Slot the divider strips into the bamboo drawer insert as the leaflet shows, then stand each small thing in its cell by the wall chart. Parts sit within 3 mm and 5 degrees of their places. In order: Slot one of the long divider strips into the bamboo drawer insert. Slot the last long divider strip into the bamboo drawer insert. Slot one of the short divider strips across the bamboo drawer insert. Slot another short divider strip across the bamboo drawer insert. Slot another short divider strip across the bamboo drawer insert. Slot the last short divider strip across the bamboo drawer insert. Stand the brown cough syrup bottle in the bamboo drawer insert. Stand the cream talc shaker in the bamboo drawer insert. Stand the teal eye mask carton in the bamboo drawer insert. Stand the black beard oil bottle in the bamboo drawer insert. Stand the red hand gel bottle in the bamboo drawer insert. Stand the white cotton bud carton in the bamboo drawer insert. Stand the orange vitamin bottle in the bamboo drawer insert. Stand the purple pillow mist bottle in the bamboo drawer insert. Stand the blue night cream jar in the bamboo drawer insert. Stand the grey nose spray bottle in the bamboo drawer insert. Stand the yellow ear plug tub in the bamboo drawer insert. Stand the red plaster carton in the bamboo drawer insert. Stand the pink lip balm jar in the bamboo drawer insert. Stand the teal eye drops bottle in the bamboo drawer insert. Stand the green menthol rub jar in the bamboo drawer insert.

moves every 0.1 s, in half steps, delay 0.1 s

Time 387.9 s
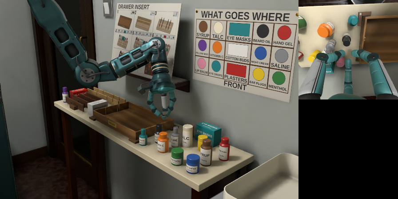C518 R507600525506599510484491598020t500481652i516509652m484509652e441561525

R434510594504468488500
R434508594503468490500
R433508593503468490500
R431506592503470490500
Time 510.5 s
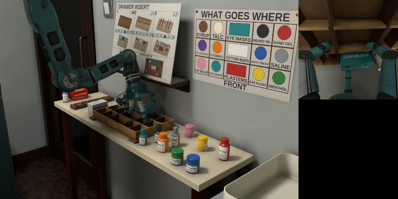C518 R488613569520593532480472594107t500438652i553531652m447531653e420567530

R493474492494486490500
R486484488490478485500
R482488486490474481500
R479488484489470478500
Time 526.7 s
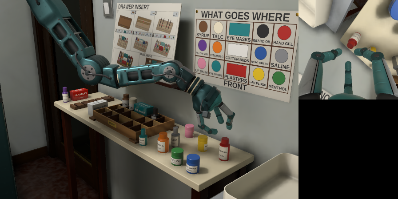C518 R554596485549585518432524569038t500472652i523513652m477514652e450554506

hold
R499500502498500499500
hold
hold
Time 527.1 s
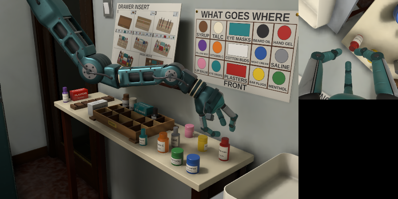C518 R556598484550585518431527567038t500472652i523513652m477514653e452553504

hold
R501518503
R501538503
R499552502
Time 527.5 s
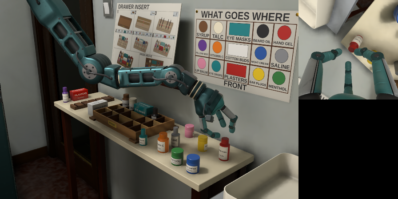C518 R556600484550585518431527567038t500472652i523513652m477514652e452553505

R500550500
R500542500
R500528500
R500514500
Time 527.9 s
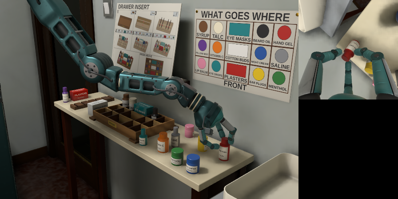C518 R556609484550585518431526567038t500472652i523513652m477514653e453552504

hold
hold
Rt500503500i498499500m502499500
Rt500505500i497498500m504497500
Rt500505500
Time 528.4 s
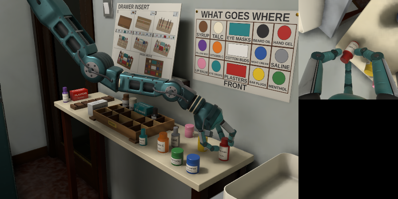C518 R556611484550585518431527567037t500473652i523513652m477513653e453551504

Rt500505500i496498500m505497500
Rt500504500i496498500m504498500
Rm501500500
Rt500503499i498499499m504498498
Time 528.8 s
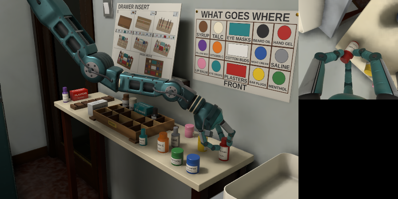C518 R556611484550585518431527567027t500478653i519511652m481511653e453551504

Rt500507497i494496497m509495496
R498496499i493496496m510494495
R497478501t500507497
R494456506
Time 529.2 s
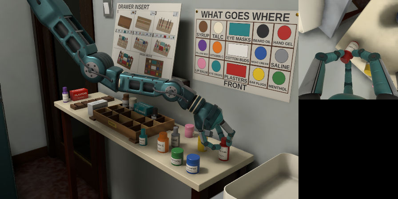C518 R556611484550585518431527567024t500479652i517510651m482511652e453552504

R478440520499498502500i496498498
R460436538500496504500
R442444558500496504500t500508497i495497498m510494495
R432458573499496506500t500509496i493496497m512493494
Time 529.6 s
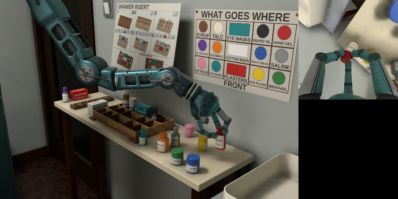C518 R551600488549586518430526566024t500480652i516509651m482510652e447556507

R428478582501496507500t500510495i492495496m513492493
R427494586502494505500
R425510587
R425516587501496503500
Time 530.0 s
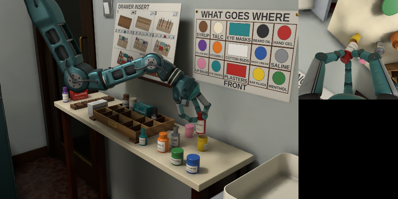C518 R537594504545587519427524564023t500480652i516509651m482510652e434563514

R424514584502498501500
R422512583
R423508586504500497500
R428506589505502496500
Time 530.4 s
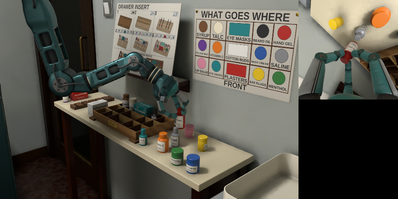C518 R520597521545587520426523563023t500480652i516509651m482510652e418568520

R440504593506504494500
R452504595506506494500
R470504582506506494500
R484506560505504496500t500508497i495497498m510493495
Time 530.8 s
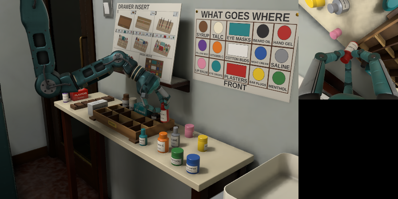C518 R507598540549585521429525566023t500480652i516509651m482510652e406569520

R495504531t500509496i494496497m512492494
R499500511t500506497i497498499m508494496
Rm508494496
Rm508494496
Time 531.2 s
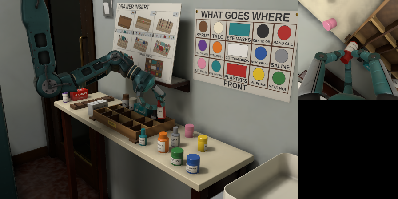C518 R505598548551583521431525568023t500480652i516509651m482510652e405569520

Rm508494496
Rm508493496
Rm508493496
Rm508493496
R500502500m508493496
R504514505500500504500m508493496
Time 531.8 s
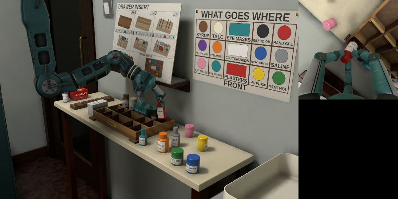C518 R505598548551583521431525568023t500479652i516509651m482510652e405569520

R509530509497500510500m508493496
R512542511496500512500m508493496
R514548512494500511500m508493496
R511538508494500506500m508493496
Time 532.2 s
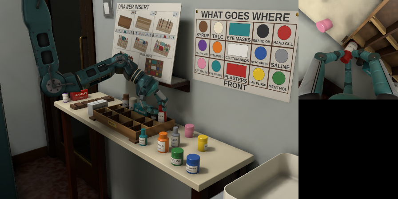C518 R507605550546587520430522568024t500479652i516509651m482510652e409569522

R506526506495500504500t500508497i495497498m509492495
Rt500507498i497498499m508493496
Rm508493496
R498502499m508493496
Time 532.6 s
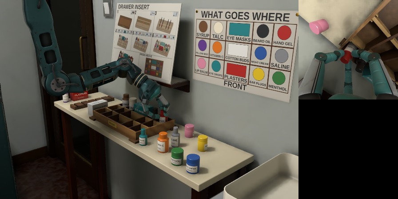C518 R508609551543588517429522567023t500480652i516509651m482510652e412569523

Rt500507497m508492496
Rt500505498i498499499m506494497
Rt500502499i499500500m502498499
Rt500499500i501500500m499500500
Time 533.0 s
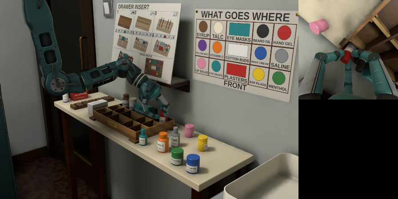C518 R508609551543588517429522567024t500479652i516509651m482511652e412569523

Rt500499500i501501500
Rt500498500i502501500m499501500
Rt500498500i503502500m498501500
Rt500495500i505503501m496502500
Ri505503501
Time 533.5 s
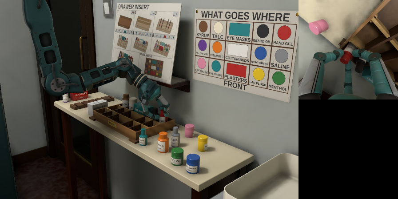C518 R508610550543589517429521567028t500477652i518510651m480512653e411569523

hold
hold
R500496500i502501500
R490480497
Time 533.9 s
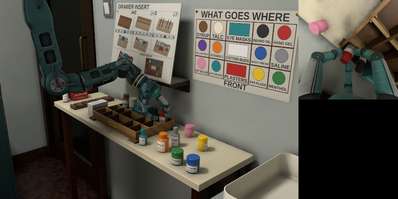C518 R508610550543589517429521567037t500473652i523513652m477514653e411569523

R481462492
R478454491
R480458491
R487474495
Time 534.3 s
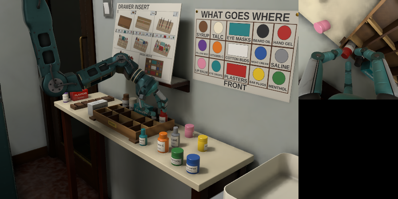C518 R505603549543588517429522567038t500473652i524514652m476514653e409569522

hold
hold
hold
hold
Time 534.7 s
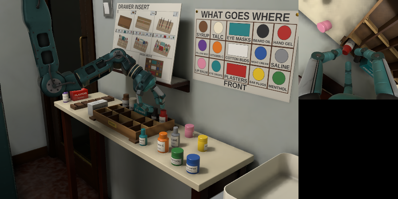C518 R503600549543589517429521567038t500473652i524514652m476514653e408569522

hold
R485496503497494501500t500494500i505503500m495503500
R469494506495486502500t500489500i510505500m490506500
R454502514489478503500
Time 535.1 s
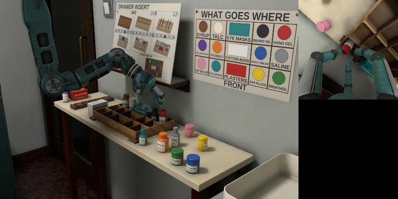C518 R501600549542589517427522565043t500470652i526515652m474515653e408569522

R448512522486472506500
R442518528485468508500
R443518531486466509500t500499500
R445514536489466508500
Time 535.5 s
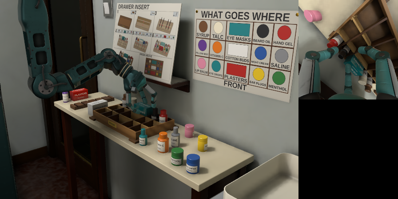C518 R490602554535592516415524546060t500462652i533519652m467519653e401569518

R447512540489466508500
R448508543488466510500
R451504546488466510500
R451500551491466509500
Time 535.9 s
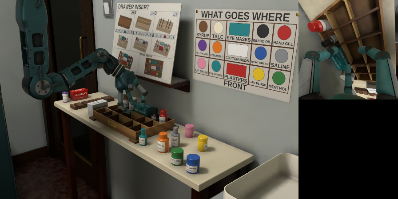C518 R479604562526595515405522522061t500461652i534519652m466519653e398569515

R451498554491466509500
R451496554493464510500
R451496554493464510500
R451496554494464508500
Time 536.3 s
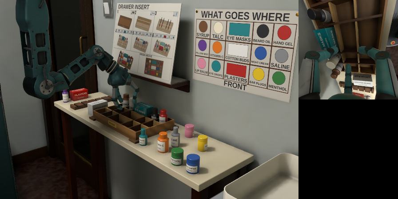C518 R468604573517598514402517496061t500461652i534519652m466519653e400569515

R451496553495464509500
R451496551495464509500
R451496551495466509500
R451496551497466510500
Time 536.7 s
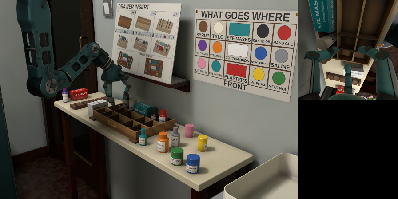C518 R457603583508599512405511470061t500461652i534519652m466519653e402569518

R451494551499464511500
R451492551499464511500
R453494550499464511500
R454498548500466509500
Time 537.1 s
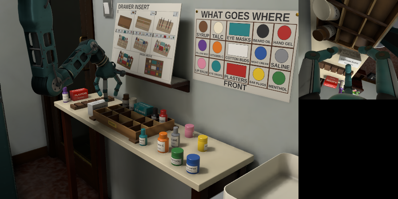C518 R446602594498599511415505447061t500461652i534519652m466519653e405569522

R459502544500468509500
R466510534501476507500
R479518523502484505500
R490514511
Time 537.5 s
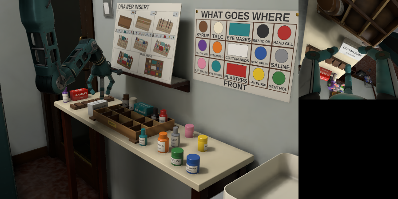C518 R438603602491599509428500431061t500461652i534519652m466519653e406569527

hold
hold
hold
hold
R502524501
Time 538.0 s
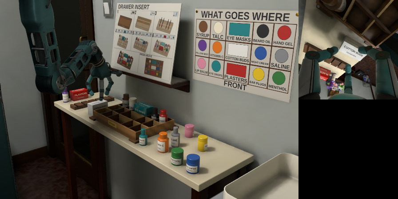C518 R438605603490599510429500430061t500461652i534519652m466519653e406569527

R503546504
R502548501
R502534501
R500520500
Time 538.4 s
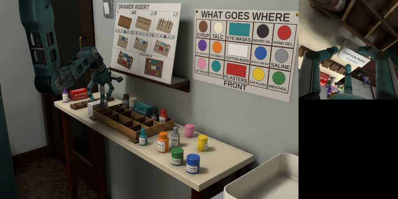C518 R438612603490599510429500430061t500461652i534519652m466519653e406569526

hold
hold
Rt500503500i498499500m503498500
Rt500505500i493496500m505497500
Ri495497500
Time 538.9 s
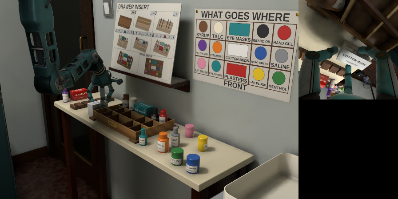C518 R438614603490599510429500430060t500462652i533519652m467519653e406569525

Rt500505500m505497500
Rt500505500i496498500m505497500
Rt500501500i499499500m502499499
Rt500503499i494496498m506497498
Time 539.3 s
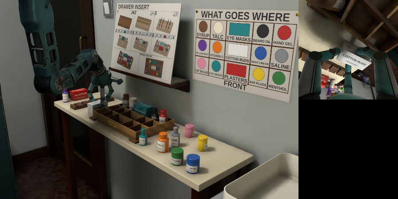C518 R438614603490599510429500430049t500467653i529517652m472516653e406569525

Rt500504498m506497497
Rt500506499i492496498m507496498
Rt500505499
R500496500
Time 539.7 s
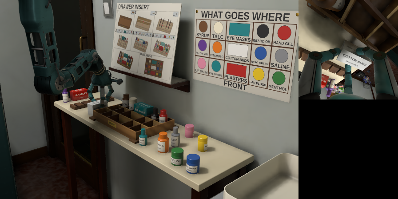C518 R438614603490599510429500430047t500468652i528516652m473516652e406569525

R501476498
R502454496500502500500
R507446490499510497500
R514448482498520495500
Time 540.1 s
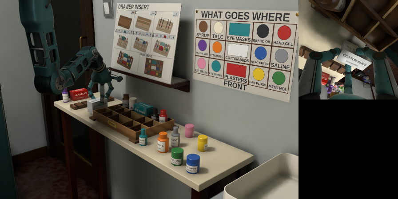C518 R438609603490599510429500430047t500469652i527516652m473516652e406569526

R521460473497528492500
R527474467497534494500
R529486461497538496500
R532492460498540499500
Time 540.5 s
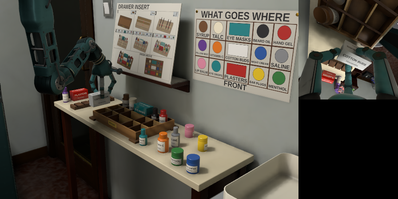C518 R442601598497599510417503444047t500469652i527516652m473516652e406569526

R534498461499540502500
R536500462499538502500
R536502462500538504500
R536502462500538504500
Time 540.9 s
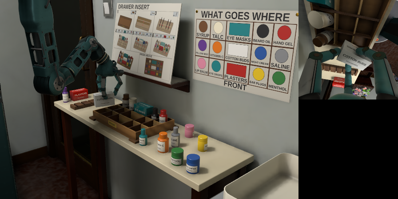C518 R449600590499599511405502470047t500469652i527516652m473516652e406569524

R536502462500538504500
R536502462500538504500
R536500462501540503500
R535498464499540502500
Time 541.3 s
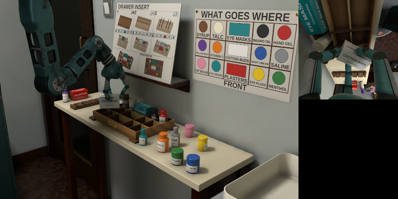C518 R457600582498599512400498497047t500469652i527516652m473516652e407569524

R534496466500538500500
R533494468501538498500
R533494468502538496500
R532492469502538496500
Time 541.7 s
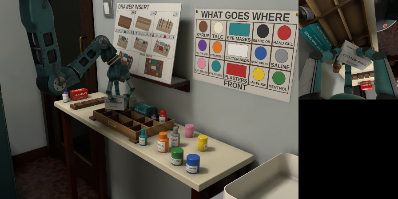C518 R464600575501599513403498526047t500469652i527516652m473516652e408569525

R529492470502538496500
R529492470503538495500
R528492472503538495500
R528492472503538495500
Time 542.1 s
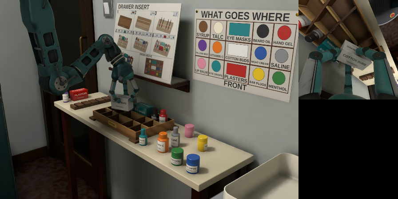C518 R471598568508599514414499551047t500469652i527516652m473516652e410569526

R526494476506536494500
R524500476506532494500m507498498
R518510483505526496500m507498498
R511518488502518496500m507498498
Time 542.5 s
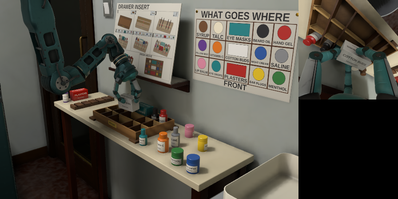C518 R477597563515598515430500571047t500469652i527516652m473516652e411569527

R506514494m507498498
R501506498500502500500m507498498
Rm507498498
Rm507498498
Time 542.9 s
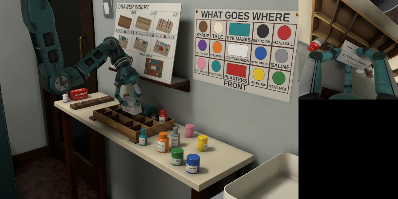C518 R479600561518597515436500577047t500469652i527516652m473516652e411569526

Rm507498498
Rm507498498
Rm507498498
Rm507498498
R500502500i492496497m507498498
R500520500502502501500m507498498
R500540500503502499500m507498498
R500552500m507498499
R500550500i493496498m507498499
